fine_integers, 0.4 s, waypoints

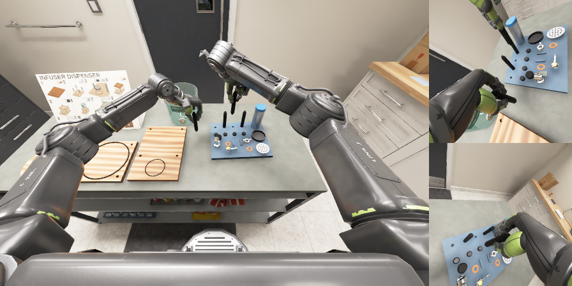R 630 -85 235, 0 0 -100, 69 -73 0, 10, tips 15 33 124, 24 57 125, 7 58 125, -10 42 56, -22 42 51. L 599 90 153, 0 1 -100, -71 71 1, 10, tips 15 -32 124, 24 -57 125, 7 -57 125, -10 -43 56, -22 -42 51. Base. Head 0 52. Camera 101 -1 601, 62 0 -79, 0 -100 0
62985,-8540,23452,-29172,-11585,-68,975,1548,3259,12399,2435,5675,12507,663,5793,12504,-1037,4200,5589,-2208,4211,5083,59865,8970,15255,-12011,29014,122,1011,1549,-3212,12405,2388,-5698,12532,662,-5748,12492,-1029,-4285,5576,-2198,-4157,5118,0,0,0,4,8995

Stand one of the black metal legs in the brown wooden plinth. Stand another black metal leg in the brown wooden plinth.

63028,-8647,23441,-29178,-11576,-63,0,1609,4357,12062,2294,5181,12324,599,5287,12316,-1059,4222,5577,-2168,4211,5068,59871,8850,15266,-12002,29021,120,0,1628,-4294,12108,2265,-5126,12340,622,-5175,12220,-1063,-4235,5610,-2159,-4154,5125,-185,10050,0,3,8980
